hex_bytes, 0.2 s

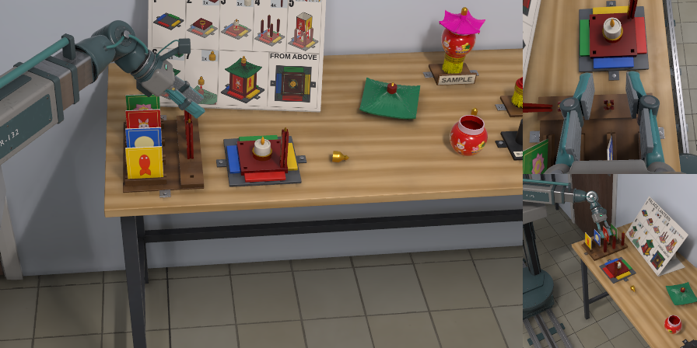R -103 1118 1487, 70 71 8, 11 0 -99, 35. Base. Camera 1284, 2 66 75, 100 -3 0

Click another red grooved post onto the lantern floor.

6A57F291580280C7FBA27800800800
